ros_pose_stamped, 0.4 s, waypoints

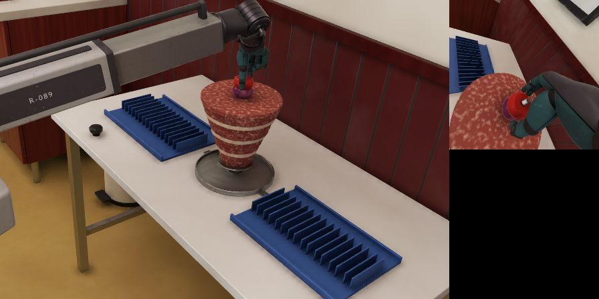R 779 -273 309, -1 0 -100, 94 33 -1, 67, tips 15 7 122, 24 88 123, 7 88 123, -9 31 77, -18 32 68. Base. Camera -418 -869 886, 76 40 -52, 51 -86 7
pose: {position: {x: 0.7787, y: -0.2731, z: 0.3091}, orientation: {x: -0.578, y: -0.816, z: 0.004, w: 0.006}}
gripper: {position: 0.0665}
thumb: {thumb_x: 0.0148, thumb_y: 0.0069, thumb_z: 0.1221}
index: {index_x: 0.0238, index_y: 0.0884, index_z: 0.1227}
middle: {middle_x: 0.0065, middle_y: 0.0884, middle_z: 0.1226}
ring: {ring_x: -0.0090, ring_y: 0.0309, ring_z: 0.0771}
little: {little_x: -0.0179, little_y: 0.0322, little_z: 0.0677}
base: {forward: 0.0000, left: 0.0000, turn_left: 0.000}

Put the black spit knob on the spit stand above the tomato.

pose: {position: {x: 0.7777, y: -0.2733, z: 0.3206}, orientation: {x: -0.578, y: -0.816, z: 0.004, w: 0.001}}
gripper: {position: 0.0603}
thumb: {thumb_x: 0.0148, thumb_y: 0.0099, thumb_z: 0.1221}
index: {index_x: 0.0238, index_y: 0.0843, index_z: 0.1227}
middle: {middle_x: 0.0065, middle_y: 0.0854, middle_z: 0.1226}
ring: {ring_x: -0.0089, ring_y: 0.0309, ring_z: 0.0779}
little: {little_x: -0.0181, little_y: 0.0327, little_z: 0.0702}
base: {forward: 0.0000, left: 0.0006, turn_left: 0.000}
